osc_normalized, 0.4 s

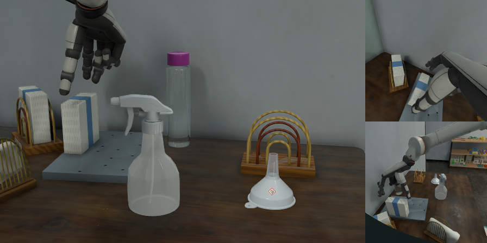R 687 381 176, -11 24 -97, 91 41 0, 136, tips 21 -16 175, 33 148 177, 9 144 178, -14 57 94, -30 55 84. Camera -115 -462 400, 79 55 -27, 57 -82 -1

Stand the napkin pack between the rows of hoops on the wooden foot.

[-0.003, -0.003, -0.036, 0.000, 0.000, 0.000, -1.00, -0.001, 0.020, 0.009, 0.001, -0.017, 0.004, 0.000, -0.015, 0.002, 0.000, 0.000, 0.000, 0.000, 0.000, 0.000]
